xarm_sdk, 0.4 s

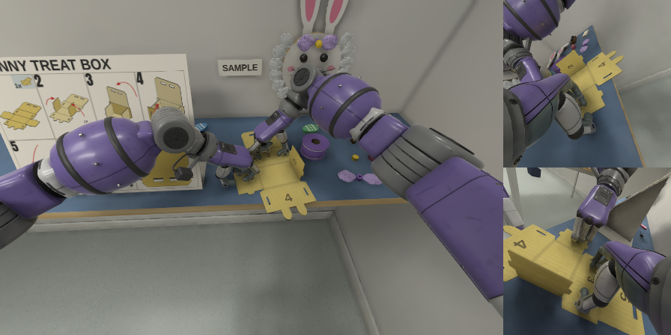R 568 -43 -2, -12 -6 -99, -28 96 -2, 29, tips 17 16 107, 16 77 107, 6 43 74, -10 40 66. L 477 38 -3, 2 -5 -100, -32 95 -5, 7, tips 17 -30 106, 18 -62 107, 6 -43 74, -10 -40 66. Base. Head 1 49. Camera 178 2 398, 66 1 -75, 2 -100 0
right.set_servo_cartesian([567.9, -43.0, -2.0, -178.7, -7.8, -164.1])
right.set_gripper_position(258)
right.move_thumb(16.6, 16.0, 106.8)
right.move_index(16.2, 77.1, 107.2)
right.move_middle(5.9, 43.3, 74.2)
right.move_ring(-9.8, 40.1, 66.3)
left.set_servo_cartesian([477.5, 38.5, -3.4, -177.1, 0.2, -161.4])
left.set_gripper_position(65)
left.move_thumb(17.5, -30.5, 106.2)
left.move_index(17.9, -62.4, 107.0)
left.move_middle(6.3, -43.4, 74.2)
left.move_ring(-10.4, -40.0, 66.3)
base.move(0.0, 0.0, 0.0)
head.move(1.1, 48.7)

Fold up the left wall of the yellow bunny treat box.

right.set_servo_cartesian([567.7, -43.3, -7.1, -178.8, -8.0, -164.1])
right.set_gripper_position(264)
right.move_thumb(14.5, 15.9, 106.9)
right.move_index(15.3, 78.9, 108.2)
right.move_middle(5.9, 43.4, 74.2)
right.move_ring(-10.4, 40.6, 66.5)
left.set_servo_cartesian([480.1, 32.9, -1.1, -177.2, 0.2, -161.4])
left.set_gripper_position(72)
left.move_thumb(17.5, -30.6, 106.2)
left.move_index(16.9, -64.5, 108.2)
left.move_middle(6.7, -43.5, 74.0)
left.move_ring(-10.4, -40.0, 66.6)
